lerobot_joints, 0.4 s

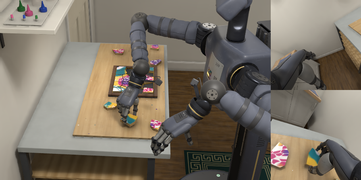R joints 94 39 -108 121 54 -49 53, 477 -39 881, 0 0 -100, 72 69 0, 38, tips 15 10 125, 15 83 126, 6 44 74, -10 40 66, -21 39 59. L joints 110 94 -82 128 85 -82 34, 422 384 1079, 0 0 -100, -100 0 0, 96, tips 15 12 123, 21 -106 124, 4 -106 125, -13 -107 122, -28 -104 102. Torso joints 647. Base. Camera 726 1244 1867, -17 -82 -54, -98 20 1
{"right_j1.pos": 93.9, "right_j2.pos": 38.6, "right_j3.pos": -107.9, "right_j4.pos": 120.7, "right_j5.pos": 53.8, "right_j6.pos": -48.6, "right_j7.pos": 53.5, "right_grip.pos": 39, "right_thumb_x.pos": 15.2, "right_thumb_y.pos": 10.4, "right_thumb_z.pos": 124.6, "right_index_x.pos": 14.9, "right_index_y.pos": 82.5, "right_index_z.pos": 125.7, "right_middle_x.pos": 6.2, "right_middle_y.pos": 43.6, "right_middle_z.pos": 74.2, "right_ring_x.pos": -10.4, "right_ring_y.pos": 40.0, "right_ring_z.pos": 65.6, "right_little_x.pos": -21.5, "right_little_y.pos": 38.9, "right_little_z.pos": 59.1, "left_j1.pos": 110.1, "left_j2.pos": 93.9, "left_j3.pos": -81.5, "left_j4.pos": 127.8, "left_j5.pos": 85.4, "left_j6.pos": -82.2, "left_j7.pos": 34.2, "left_grip.pos": 100, "left_thumb_x.pos": 15.0, "left_thumb_y.pos": 12.0, "left_thumb_z.pos": 123.1, "left_index_x.pos": 21.1, "left_index_y.pos": -105.7, "left_index_z.pos": 124.2, "left_middle_x.pos": 4.0, "left_middle_y.pos": -106.2, "left_middle_z.pos": 125.3, "left_ring_x.pos": -12.5, "left_ring_y.pos": -106.9, "left_ring_z.pos": 121.5, "left_little_x.pos": -28.1, "left_little_y.pos": -104.4, "left_little_z.pos": 102.2, "t1.pos": 646.7, "forward.pos": 0.0, "left.pos": 0.0, "turn_left.pos": 0.0}

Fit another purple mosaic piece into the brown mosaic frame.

{"right_j1.pos": 97.3, "right_j2.pos": 46.7, "right_j3.pos": -107.1, "right_j4.pos": 130.3, "right_j5.pos": 49.6, "right_j6.pos": -61.3, "right_j7.pos": 71.6, "right_grip.pos": 23, "right_thumb_x.pos": 15.1, "right_thumb_y.pos": 22.9, "right_thumb_z.pos": 123.6, "right_index_x.pos": 15.8, "right_index_y.pos": 69.9, "right_index_z.pos": 124.7, "right_middle_x.pos": 6.2, "right_middle_y.pos": 43.6, "right_middle_z.pos": 68.9, "right_ring_x.pos": -10.2, "right_ring_y.pos": 40.0, "right_ring_z.pos": 61.2, "right_little_x.pos": -20.4, "right_little_y.pos": 40.3, "right_little_z.pos": 54.8, "left_j1.pos": 110.6, "left_j2.pos": 93.4, "left_j3.pos": -81.0, "left_j4.pos": 127.3, "left_j5.pos": 85.9, "left_j6.pos": -83.1, "left_j7.pos": 34.2, "left_grip.pos": 100, "left_thumb_x.pos": 15.0, "left_thumb_y.pos": 12.0, "left_thumb_z.pos": 123.1, "left_index_x.pos": 21.1, "left_index_y.pos": -105.6, "left_index_z.pos": 124.2, "left_middle_x.pos": 4.0, "left_middle_y.pos": -106.2, "left_middle_z.pos": 125.3, "left_ring_x.pos": -12.6, "left_ring_y.pos": -106.9, "left_ring_z.pos": 121.5, "left_little_x.pos": -28.2, "left_little_y.pos": -104.4, "left_little_z.pos": 102.2, "t1.pos": 641.7, "forward.pos": 0.1, "left.pos": 0.1, "turn_left.pos": 0.0}
